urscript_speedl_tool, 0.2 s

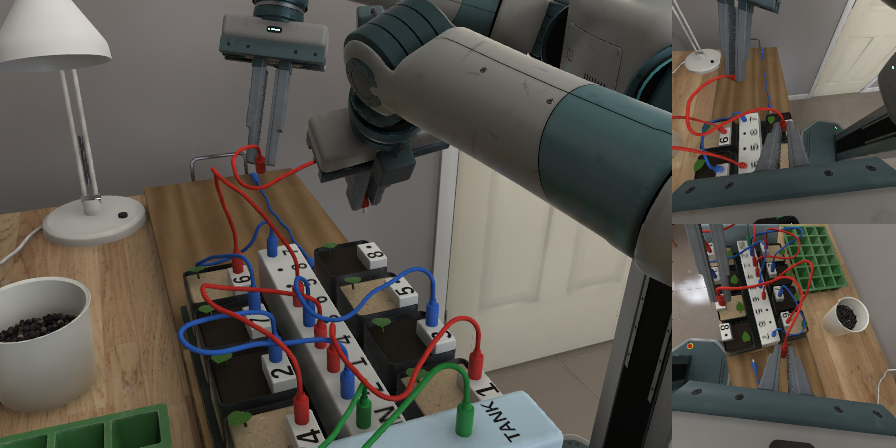R -95 298 768, -13 88 -46, -99 -11 7, 12. L 30 306 667, -7 74 67, 95 -16 28, 11. Base. Camera 520, 0 46 89, 100 1 0

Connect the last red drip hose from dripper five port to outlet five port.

speedl(in_tool([0.187, -0.094, 0.101, -0.09, 0.66, 0.26]), a=5) # right
rq_move(255) # right
speedl(in_tool([-0.095, 0.064, -0.045, 0.19, 0.15, 0.31]), a=5) # left
rq_move(255) # left
set_base([0.000, 0.000, 0.00])
